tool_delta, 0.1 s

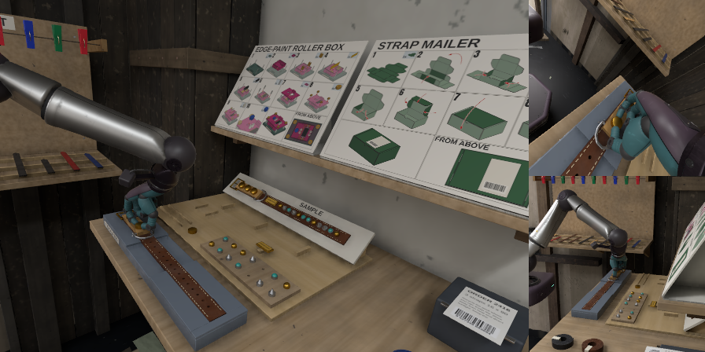R -274 367 672, 0 100 0, -84 0 55, 8, tips 17 30 106, 19 63 108, 7 43 67, -10 40 60, -21 40 54. Base. Camera 402, 2 30 95, 100 -8 0

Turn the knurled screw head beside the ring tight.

R500498500500499573492t501509497i501491496m500500497r500501497l500501498 B500500500
